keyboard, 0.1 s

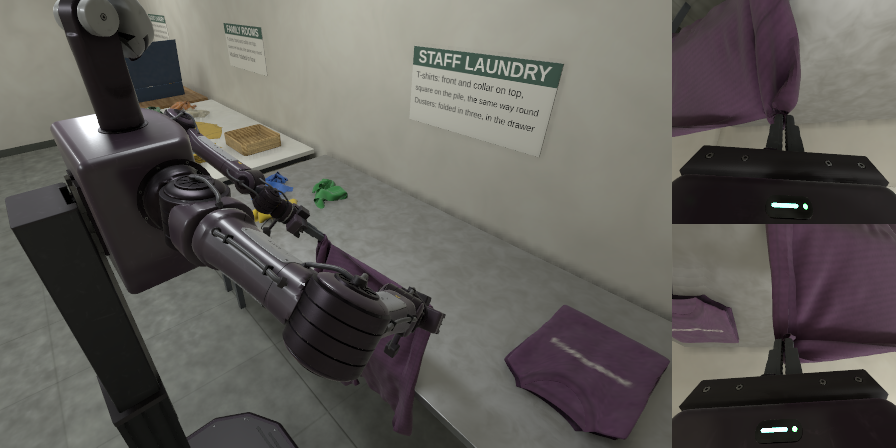R 191 687 655, 41 71 57, -81 0 58, 3. L -79 687 1014, 70 71 11, -15 0 99, 4. Base. Camera 1693, -2 54 84, 100 4 0

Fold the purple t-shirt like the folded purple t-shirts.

R> x3 L> x4 B 24 0 0.0
